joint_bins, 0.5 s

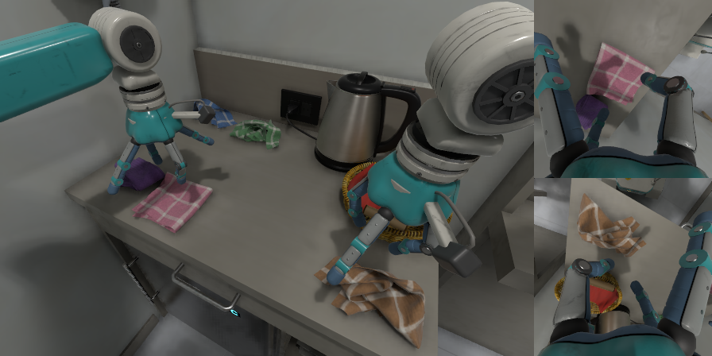R joints 75 32 -97 103 68 -62 38, 386 -79 260, 8 6 -99, 58 81 10, 36, tips 0 -25 123, 96 0 108, 0 25 123, -95 0 110. L joints 33 31 -30 84 43 -97 91, 475 275 235, 0 -1 -100, -51 -86 1, 67, tips 0 40 123, 97 0 108, 0 -40 123, -96 0 108. Torso joints 560. Base. Head 13 41. Camera 158 18 532, 73 16 -66, 22 -98 0

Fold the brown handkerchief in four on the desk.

132 115 123 109 146 130 59 73 128 128 128 128 128 128 128 128 128 128 128 128 128 128 128 128 128 128 128 135 128 128 128 128 128 128 128 128 128 128 128 128 128 128 128 128 128 128
